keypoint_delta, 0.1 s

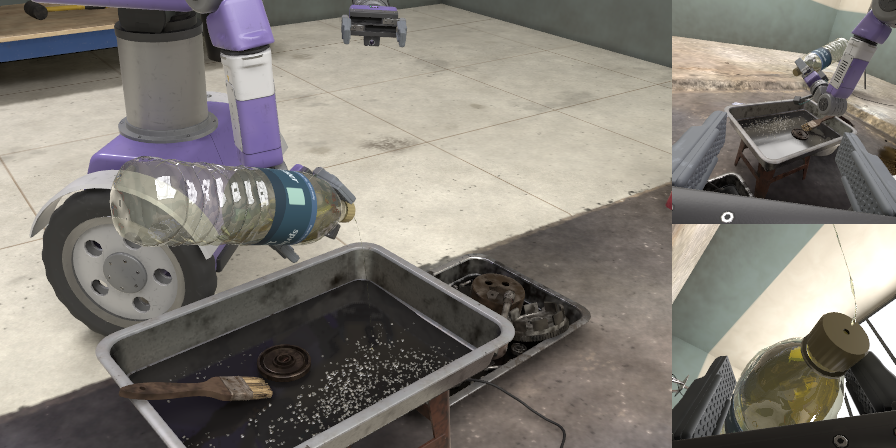R -20 422 795, 37 -20 -91, 68 -61 41, 88. L 77 349 1408, -1 7 -100, -100 -4 1, 94. Camera 907, 1 47 88, 100 -1 0

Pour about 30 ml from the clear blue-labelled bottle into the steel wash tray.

R500500500503496502497502498 L500500500
